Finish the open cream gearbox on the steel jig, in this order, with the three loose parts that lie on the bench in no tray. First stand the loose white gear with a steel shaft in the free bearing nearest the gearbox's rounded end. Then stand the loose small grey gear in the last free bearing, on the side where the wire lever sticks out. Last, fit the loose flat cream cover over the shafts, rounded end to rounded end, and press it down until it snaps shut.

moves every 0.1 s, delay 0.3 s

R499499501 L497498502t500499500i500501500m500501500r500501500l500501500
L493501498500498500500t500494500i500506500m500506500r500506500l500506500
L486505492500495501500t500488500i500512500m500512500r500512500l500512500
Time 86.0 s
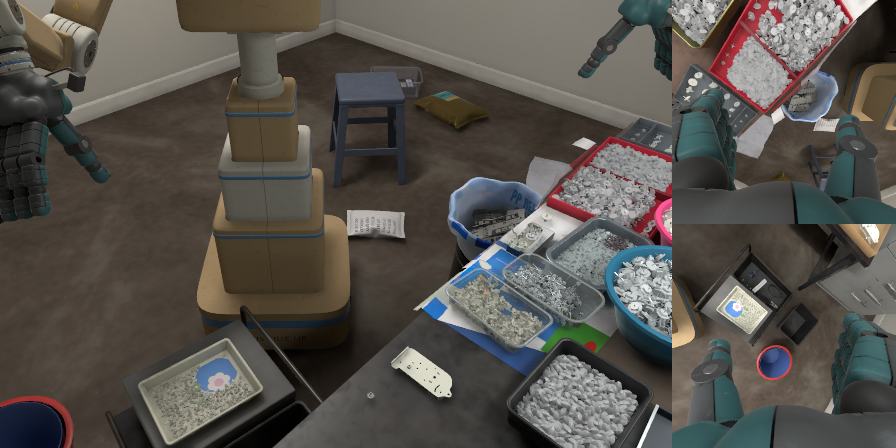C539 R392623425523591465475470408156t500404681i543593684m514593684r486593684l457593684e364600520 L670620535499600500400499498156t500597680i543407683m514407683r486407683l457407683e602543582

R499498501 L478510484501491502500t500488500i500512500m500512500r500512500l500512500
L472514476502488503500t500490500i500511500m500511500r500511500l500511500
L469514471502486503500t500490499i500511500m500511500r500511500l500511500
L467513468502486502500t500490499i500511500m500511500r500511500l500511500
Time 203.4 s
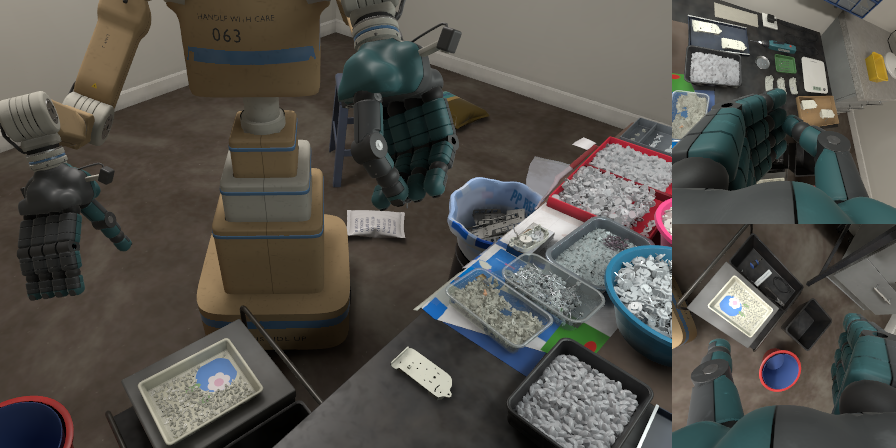C539 R392665425523591465476471408156t500404681i543593684m514593684r486593684l457593684e363642520 L525595386515571432429460442000t500510680i543493683m514493683r486493683l457493683e529602492

L540524509500497502500
L542527512500498502500
L543527514501498502500
L543526516501498501500
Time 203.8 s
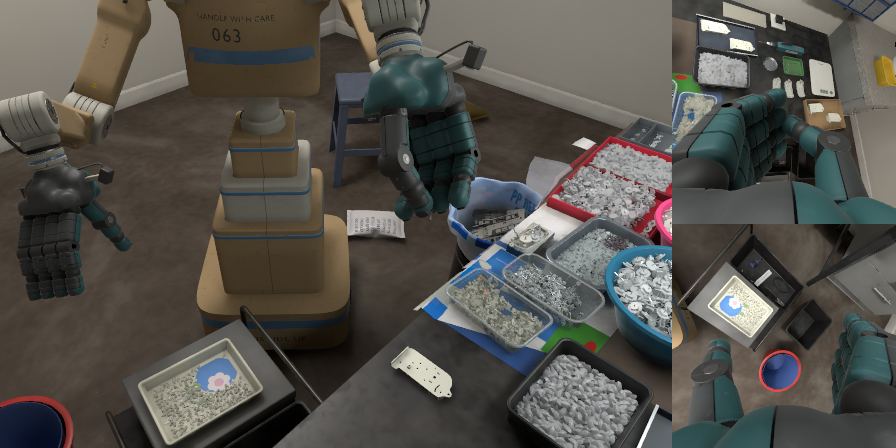C539 R392665425523591465476471407156t500404681i543593684m514593684r486593684l457593684e363642520 L535602387516572432431459440000t500510680i543493683m514493683r486493683l457493683e535606494

L542525517501497501500
L541525520
L540524522501498500500
L539523525501498500500
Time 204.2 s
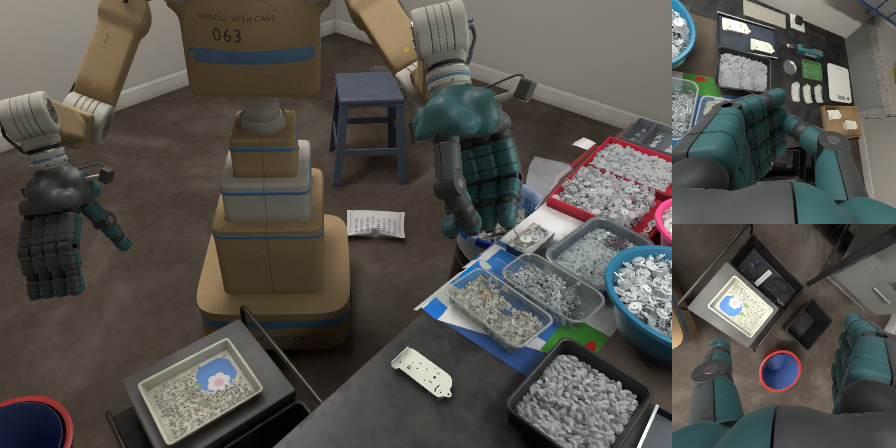C539 R392665425523591465476471407156t500404681i543593684m514593684r486593684l457593684e363642520 L552613392517573434434458438000t500510680i543493683m514493683r486493683l457493683e550613503

L538522526501498500500
L538522529502498500500
L536520531
L534520534502499500500
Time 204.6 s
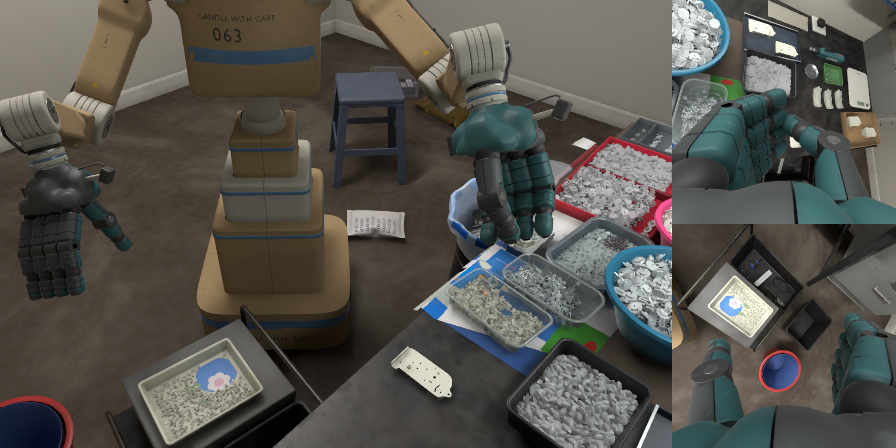C539 R392665425523591465476471407156t500404681i543593684m514593684r486593684l457593684e363642520 L572626403519574435437459435000t500510680i543493683m514493683r486493683l457493683e564618516

L532519536503499499500
L530518538504500499500
L528517540504501499500
L525517543505501500500
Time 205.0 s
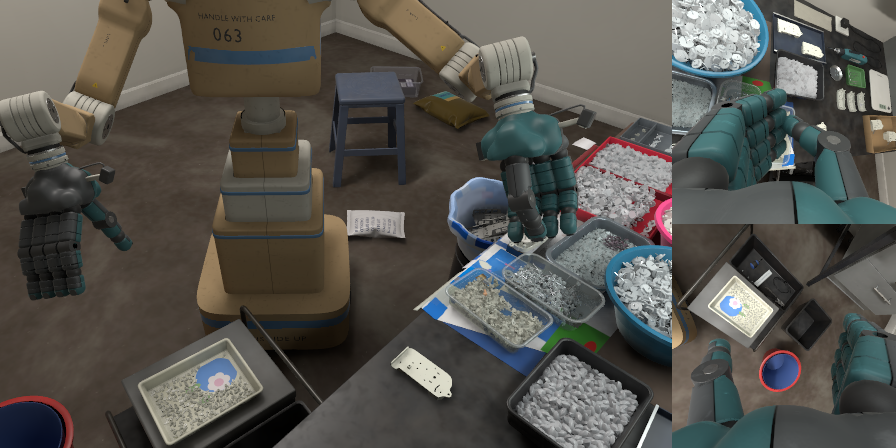C539 R392665425523591465476471407156t500404681i543593684m514593684r486593684l457593684e363642520 L587636416520576438438461432000t500510680i543493683m514493683r486493683l457493683e578619532

L521516545506501500500
L517515546507501500500
L513515547508502500500
L508515548509502501500
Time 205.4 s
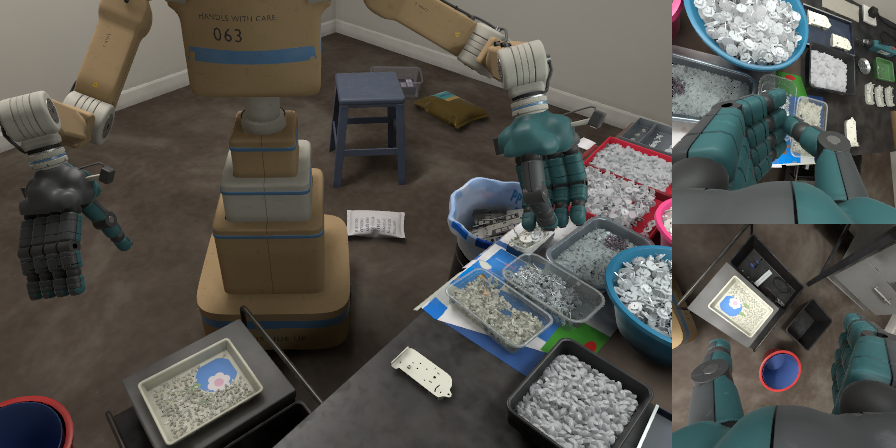C539 R392665425523591465476471407156t500404681i543593684m514593684r486593684l457593684e363642520 L599644434520579443437466430000t500510680i543493683m514493683r486493683l457493683e590614551

L504514547509502501500
L501511538508501501500
L499507528506501501500
L499503516504501501500
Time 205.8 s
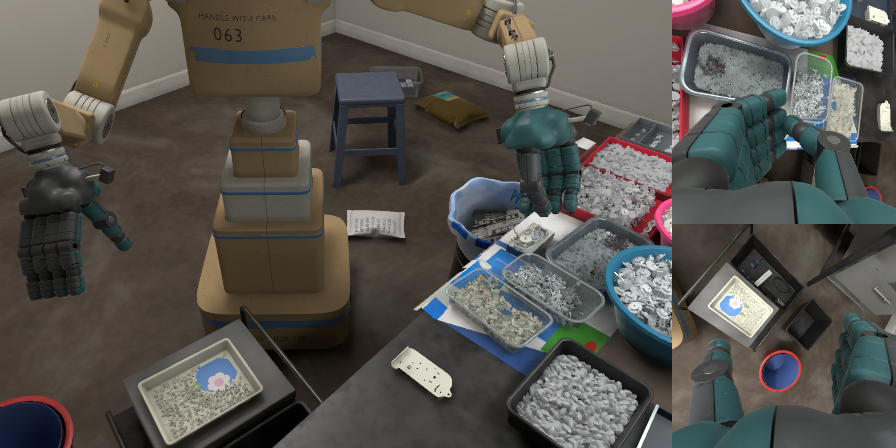C539 R392665425523591465476471407156t500404681i543593684m514593684r486593684l457593684e363642520 L604652454519586452435474428000t500510680i543493683m514493683r486493683l457493683e598602568

hold
hold
hold
hold
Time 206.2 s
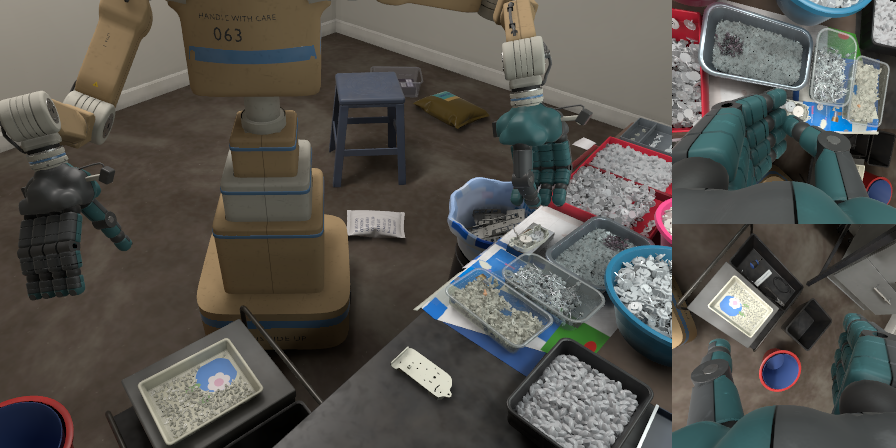C539 R392665425523591465476471407156t500404681i543593684m514593684r486593684l457593684e363642520 L604656464517589458434478428000t500510680i543493683m514493683r486493683l457493683e601591575

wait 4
L502505508
L505514513
L506517516
L505514514
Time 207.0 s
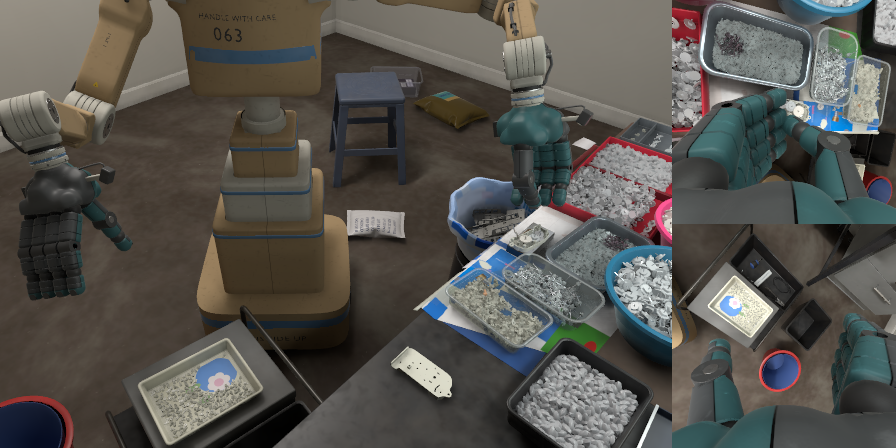C539 R392665425523591465476471408156t500404681i543593684m514593684r486593684l457593684e363642520 L604656464517589458434478428000t500510680i543493683m514493683r486493683l457493683e601591575

L502507509
hold
hold
hold
